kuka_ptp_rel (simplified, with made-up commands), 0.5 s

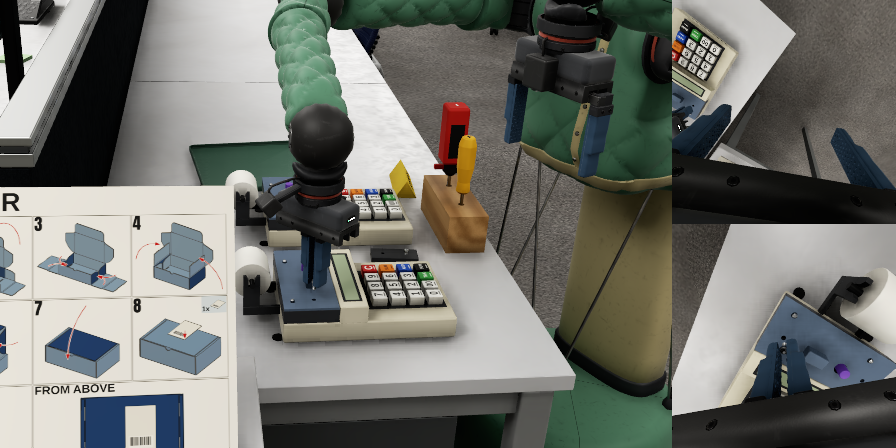R joints 95 2 -102 68 -81 81 45, 866 210 99, 0 0 -100, 33 -94 0, 8. L joints 110 67 -91 103 -79 105 -142, 715 466 354, 0 0 -100, 0 100 0, 110. Torso joints 519. Base. Camera 1478 1146 711, -51 -74 -43, -84 55 5

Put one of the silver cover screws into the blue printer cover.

R: PTP_REL {A1 -0.60, A2 -0.02, A3 -0.43, A4 0.05, A5 -0.77, A6 -0.88, A7 0.16}
R: GRIP(0.4)
L: PTP_REL {A1 -0.03, A2 0.00, A3 -0.01, A4 -0.05, A5 -0.01, A6 -0.02, A7 -0.05}
